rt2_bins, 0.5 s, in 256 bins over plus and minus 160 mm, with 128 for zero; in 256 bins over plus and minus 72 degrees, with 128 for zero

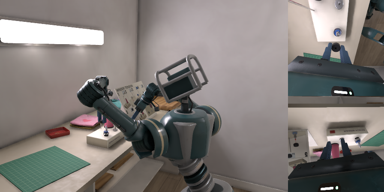R 367 44 133, 42 33 -85, -62 78 0, 31. L 395 238 150, 0 0 -100, -98 -20 0, 26. Base. Camera -648 864 553, 73 -65 -21, -66 -75 3

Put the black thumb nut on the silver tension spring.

0 128 128 128 128 128 128 184 132 108 116 128 127 140 208 128 128 128
